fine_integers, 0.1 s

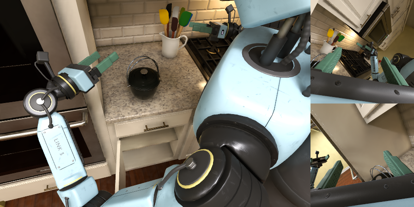R 288 -385 1301, 90 44 5, 43 -84 -33, 92. L 411 27 1344, -12 -98 13, -89 17 43, 89. Camera 73 358 1678, 28 -58 -76, -87 -50 6
28754,-38478,130104,-18515,-1112,-17915,9199,41102,2733,134365,12096,-8682,8210,8899

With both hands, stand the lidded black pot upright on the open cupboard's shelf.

28722,-38153,126659,-18122,911,-18209,8699,41876,637,130065,12251,-6874,8613,8399
